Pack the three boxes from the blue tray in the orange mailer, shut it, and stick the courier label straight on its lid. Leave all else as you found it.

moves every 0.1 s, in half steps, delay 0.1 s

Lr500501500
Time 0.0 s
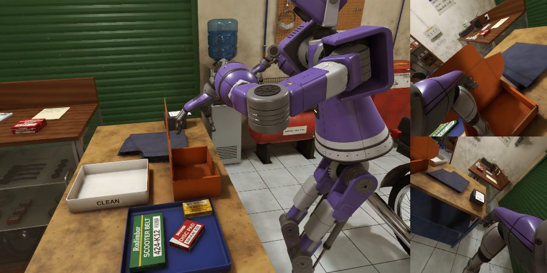C523 R563591621500600500400500505096t515488623i521606624m504606625r487607622e642578590 L489588476500600500600500495096t515512623i521394624m504394625r487393622e533548401

L502502487t500496501i500505501m500505500r500505500
L506508468500502500500
L510516440502506499500t500496501i500505501m500505500r500505500
L513522414502508499500t500495501m500501500
L516526401502508499500t500490502i500505501m500501500
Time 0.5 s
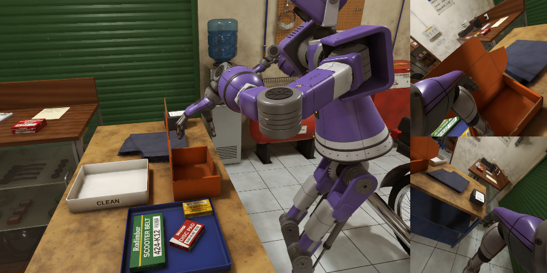C523 R562591622500600500400500505096t515488623i521606624m504606625r487607622e642578590 L490591467500600501600500492093t515508624i521400625m504399625r488399622e538548395

L517528395503508501500t500497501i500501500
L518528392503510501500t500495501i500503500m500503500e597476426
L517528391502510499500t500504499i500498499m500501500e597468436
L517528391502510499500
L516530393502508499500
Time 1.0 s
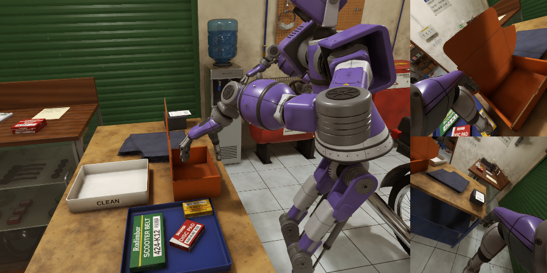C523 R563591621500600500400500505096t515488623i521606624m504606625r487607622e642578590 L495598438501600502599500483086t515503625i521402625m504401625r488400622e563543374

L515530394502510499500i500499500
L509530393502510499500
L492538399503514498500
L469548411506522499500
L449556428504524500500
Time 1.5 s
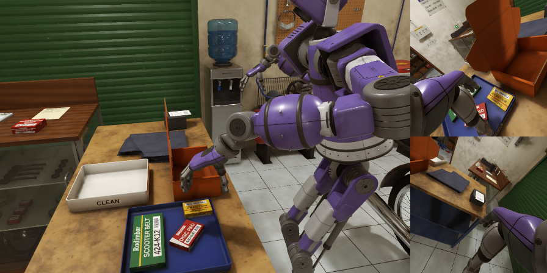C523 R563591621500600500400500505096t515488623i521606624m504606625r487607622e642578590 L496608410503600505596499472090t515505625i521401625m504400625r488400622e581537367

L436560443504524500500
L447558464503520501500
L472546482501512502500
L491534494
L499518498
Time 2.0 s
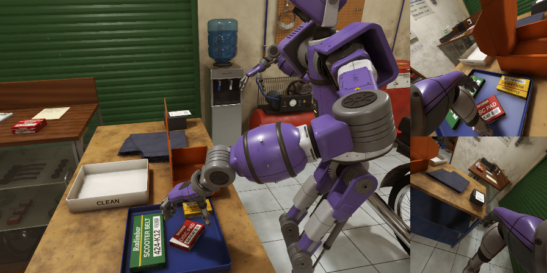C523 R562591621500600500400500505096t515488623i521606624m504606625r487607622e642578590 L485622399504600508590500457090t515505625i521401625m504400625r488400622e571545371

L498510501
hold
hold
hold
L502510499t500498500i500504500m500503500r500503500
L499524498t500492500i500510500m500509500r500509500
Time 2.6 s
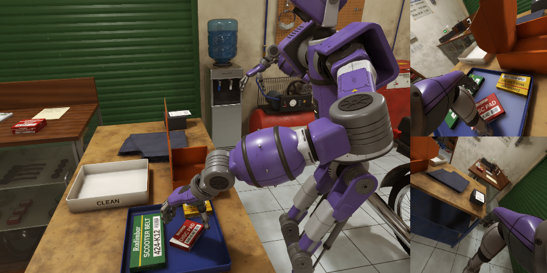C523 R563591621500600500400500505096t515488623i521606624m504606625r487607622e642578590 L484624399504600508590500457090t515505625i521401625m504400625r488400622e570546371

L499536498t500489500i500512500m500512500r500512500
L499542498500502500500t500490500i500512500m500512500r500512500e485514509
L498538501t500490500i500512500m500512500r500512500
L500530500500500500500t500490500i500505500m500511500r500510500
L502518499t500491500i500499500m500505500r500505500
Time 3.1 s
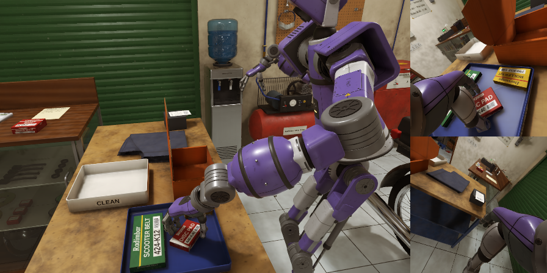C523 R562591621500600500400500505096t515488623i521606624m504606625r487607622e642578590 L484632399503600508590500456062t515493625i521417625m504415625r488415622e567550373

Lt500501500i500501500m500500499
Lt500494500i500506500m500501500
Lt500487498i500510499m500504499r500502500
Lt500484498i500510499m500505500
Lt501483498i500511499m500507500r500503500
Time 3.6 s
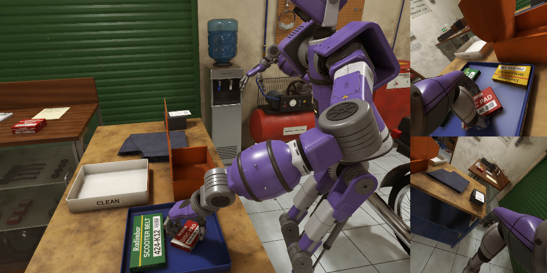C523 R563591622500600500400500505096t515488623i521606624m504606625r487607622e642578590 L484634399503600508590500456053t515488624i521421625m504420625r488419622e567551374

Lt501483498i500511499m500508500
hold
L500498500m500507499
L502482499
L501462502
L508438514500490500500
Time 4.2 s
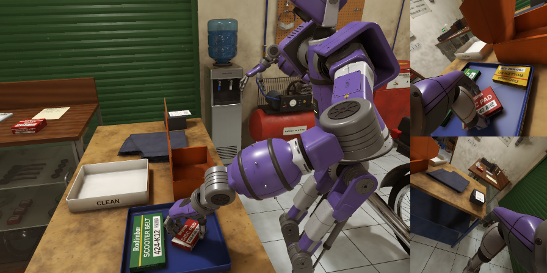C523 R562591621500600500400500505096t515488623i521606624m504606625r487607622e642578590 L484632399504600508590500456053t516489625i521421626m504421625r488420622e567550373

L522428529500482500500
L535432542500472500500
L543444554501466497500
L539454563501466497500t499482498m500506499r500503499
L532458574500466500500
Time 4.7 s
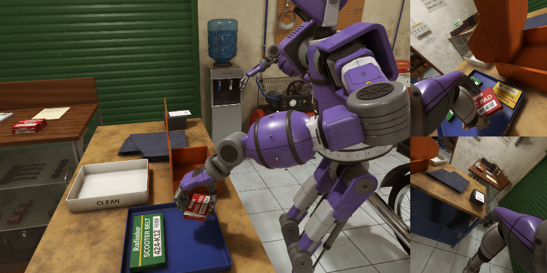C523 R563591621500600500400500505096t515488623i521606624m504606625r487607622e642578590 L492616409503600508597499477052t516489625i521421626m504421625r487420622e576541369

L514470588501472502500
L497484598503480501500
L486494607502484499500e427534531
L480498609500488500500e418536542
L479498607500490500500e416538550
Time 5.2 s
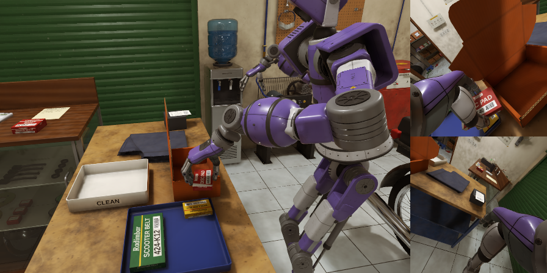C523 R562591621500600500400500505096t515488623i521606624m504606625r487607622e642578590 L493610435500600509600500498052t515489625i521421626m504421625r487421621e568545372

L481500606500490500500e416538559
L481500606500490500500
L479498607500490500500
L481500606500490500500
L483500605500490500500e434526590
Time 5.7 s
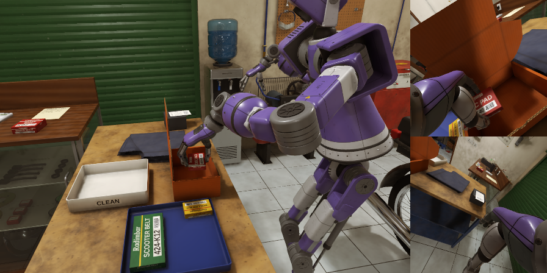C523 R562591621500600500400500505096t515488623i521606624m504606625r487607622e642578590 L488610463500600508600500507052t515489625i521421626m504421625r487421621e546555389

L482500600500490500500e440520593
L481504591500492500500e453518588
L486520565500494500500e472520565
L491530531e491518534
L496524509e498512513
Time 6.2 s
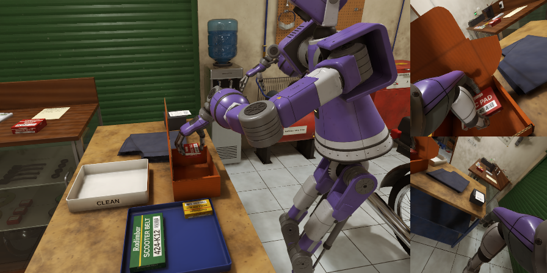C523 R562591622500600500400500505096t515488623i521606624m504606625r487607622e642578590 L483613485499600508599500515052t515489625i521421626m504421625r487421621e532561412

L498506501
hold
hold
L499520498
L497544499
L497566499500498500500
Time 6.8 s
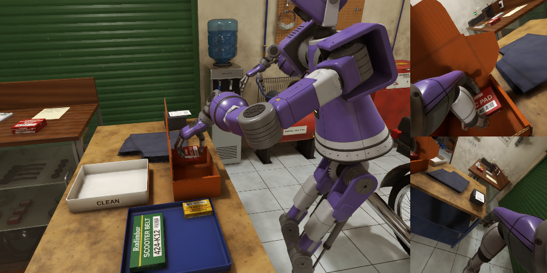C523 R563591622500600500400500505096t515488623i521606624m504606625r487607622e642578590 L483616486499600508599500515052t515489625i521421626m504421625r487421621e532563413

L496576498e512530512
L499570498e511526510
L498548501e507518507
L500524500
hold
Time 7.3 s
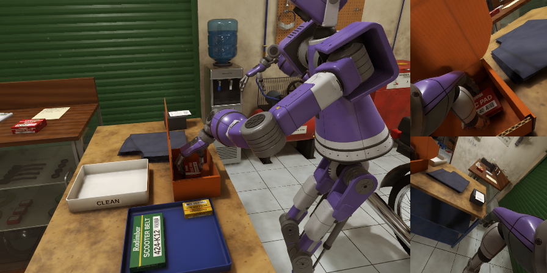C523 R562591621500600500400500505096t515488623i521606624m504606625r487607622e642578590 L482634486499600508599500516052t515489625i521421626m504421625r487421621e535571416

hold
L500498500t500486499i499508499m500504499r500501500
L500492500t500495500i500503500m500502500
L500478500t500501500i500499500m500499500r500499500
L500462500t500501500
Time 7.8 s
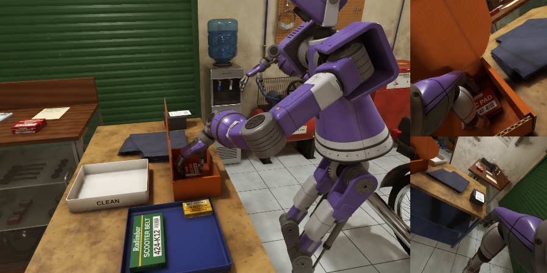C523 R562591621500600500400500505096t515488623i521606624m504606625r487607622e642578590 L482633486499600508599500516054t515490625i521421626m504421625r487421621e535571416

L500440500t500501500i500498500m500498500r500498500
L502424496t500502500i500498500m500497500r500497500e486464485
L508416483t500505500i500493500m500493500r500493500e490458473
L515420463497498499500t500509500i500488500m500489500r500488500e501460460
L524450433494498499500t500513500i500484500m500485500r500486500e518470442
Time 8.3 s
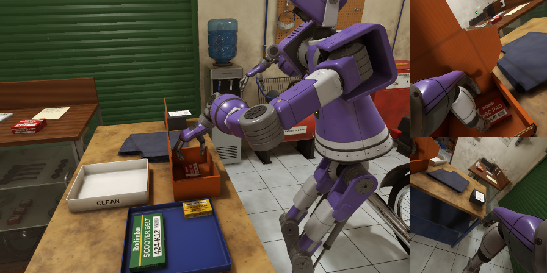C523 R562591622500600500400500505096t515488623i521606624m504606625r487607622e642578590 L483615483498600508599500516064t515494625i521416626m504415625r487415621e533563412

L532480407492498498500t500516499i500484500m500483500r500484500e537476423
L535500396491500496500t500512498i500489499m500485500r500486500e550480417
L534502392492498498500i500493498e557476418
L535502394492498498500i500496499
L535500396492498498500
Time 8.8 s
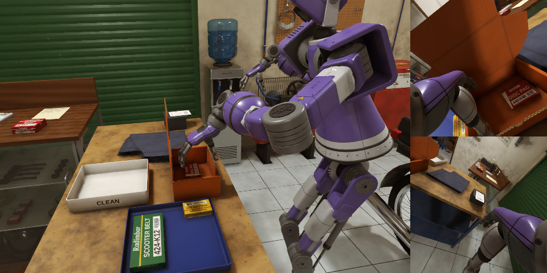C523 R562591621500600500400500505096t515488623i521606624m504606625r487607622e642578590 L492611458499600501598500518096t515512623i521396624m504394626r487394622e543556393

L535502396492498498500
L532512400492498498500
L528538419493500497500
L522560444496500498500
L514560470
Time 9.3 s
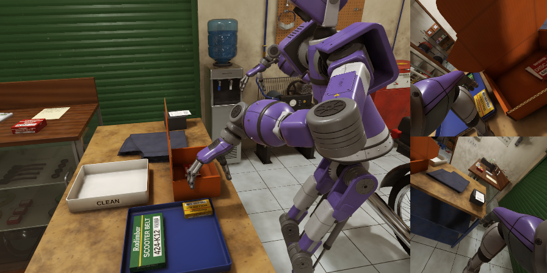C523 R563591621500600500400500505096t515488623i521606624m504606625r487607622e642578590 L501616433501600495598500518096t515512623i521394624m504393626r487394622e561550376

L507544489e503506501
L502528496
L499514498
hold
hold
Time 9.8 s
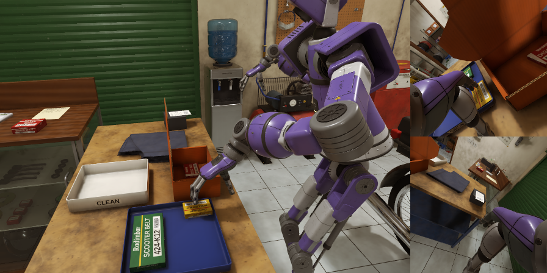C523 R563591621500600500400500505096t515488623i521606624m504606625r487607622e642578590 L502625430501600495598500519096t515512623i521394624m504393626r487394622e564552376

L500500500
hold
L500502500
L500512500500498500500
L501524502
L501528502
L500524500
L498514501
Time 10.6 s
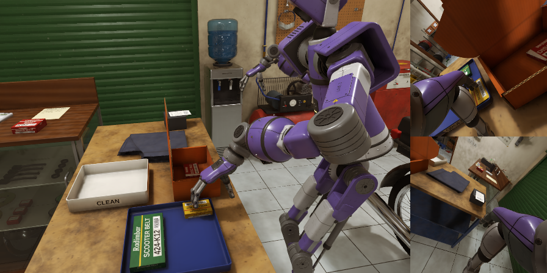C523 R562591622500600500400500505096t515488623i521606624m504606625r487607622e642578590 L502629430501600494598500520096t515512623i521394624m504393626r487394622e563554377

L500506500
hold
Lm501500500
hold
L499504494
L494502487
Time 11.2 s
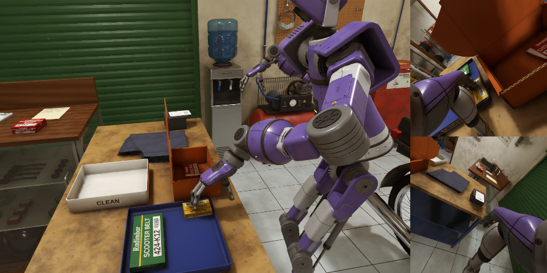C523 R563591622500600500400500505096t515488623i521606624m504606625r487607622e642578590 L502630430500600494598501520096t515512623i521394624m504394625r487394622e563555377

L488502477
L484502470
L483502466
L484502463499498498500
L487502471m499500500
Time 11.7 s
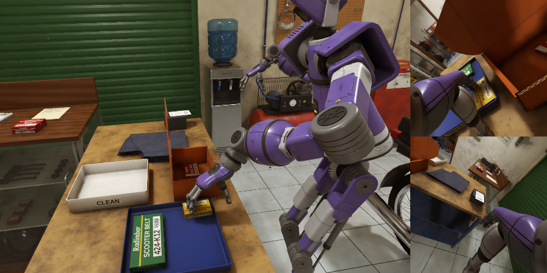C523 R563591622500600500400500505096t515488623i521606624m504606625r487607622e642578590 L499630424501600494598500519096t515512623i521394624m505394625r487394622e565553375

L491500482
L491484489503500501500
L484474493506500501500
L463478493511500503500
L443490488517500504500
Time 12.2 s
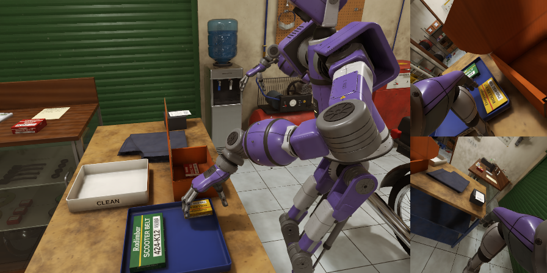C523 R563591621500600500400500505096t515488623i521606624m504606625r487607622e642578590 L495628420501600496598500520096t515512623i521394624m504394625r487394622e566551374

L446496489517500504500
L460498492513500502500
L478500495507500500500
L489500497504500502500
hold
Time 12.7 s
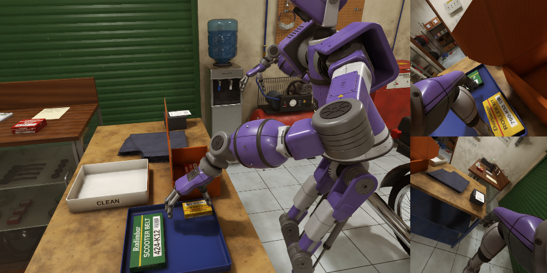C523 R562591621500600500400500505096t515488623i521606624m504606625r487607622e642578590 L484626418499600508598499520096t515512623i521394624m504394625r487394622e564551375

hold
hold
L512500509497500499500
L528502518494500499500e500496500
L545502531489500497500
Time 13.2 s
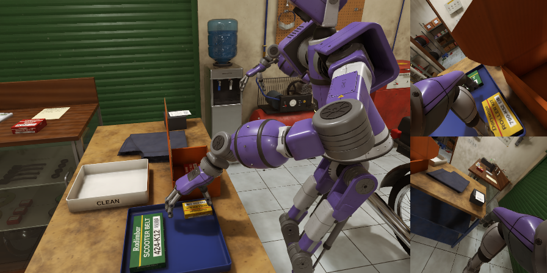C523 R562591621500600500400500505096t515488623i521606624m504606625r487607622e642578590 L485627419498600507598500520096t515512623i521394624m504394625r487394622e564551375

L557502540486500497500
L564506543486500497500
L561506542486500497500
L541516529491500496500
L518526515494500499500
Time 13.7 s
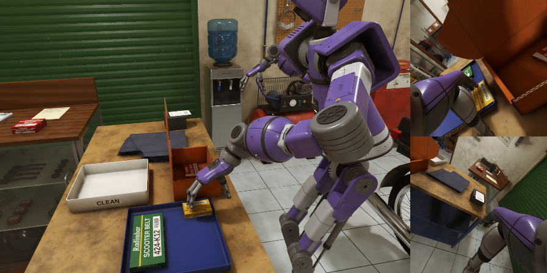C523 R563591622500600500400500505096t515488623i521606624m504606625r487607622e642578590 L500628429501600496598500520096t515512623i521394624m504394625r487394622e564553376

L508522505
L502512499
L500508496
L496508490
L493506485m500500501
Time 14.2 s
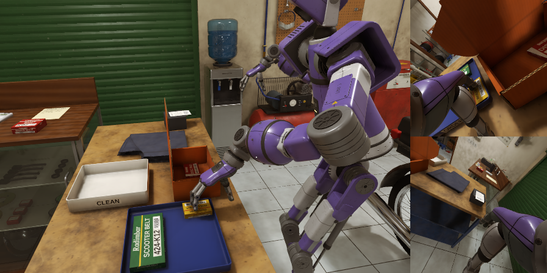C523 R563591622500600500400500505096t515488623i521606624m504606625r487607622e642578590 L501631430500600494598502520096t515512623i521394624m504394625r487394622e563555377

L491506477
L488506472
L488508472m499499501
L486508473m498499501
L489508474
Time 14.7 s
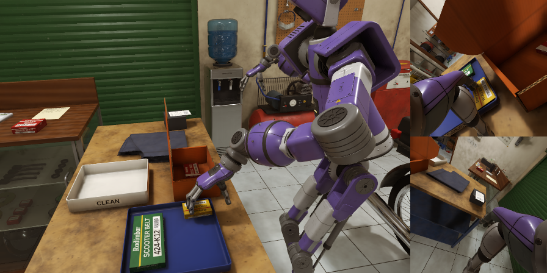C523 R563591622500600500400500505096t515488623i521606624m504606625r487607622e642578590 L499631425499600494598502519096t515512623i521394624m505394625r487394622e565554376

L491508477
L495508484
Lm498499501
L498502497m500501500
Li499501500
Lm501501499
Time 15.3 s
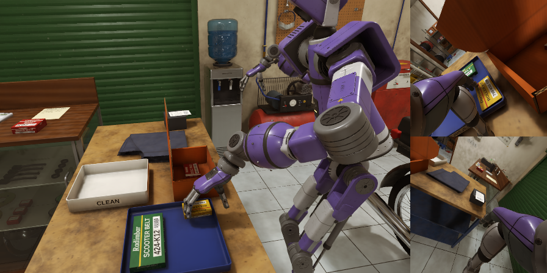C523 R563591622500600500400500505096t515488623i521606624m504606625r487607622e642578590 L497631421500600494598501520096t515512623i522394624m503393626r487394622e566553375

Lt500492501i499503501m501503499r500503500
L501500497t500490502i499508502m500508500r500508500
L502496499501500497500t500491501i499510501m500512500r500512500
L498492501501500494500t500494500i500514501m500511500r500511500
L497488502503500493500t500496500i500506500m500505500r500505500
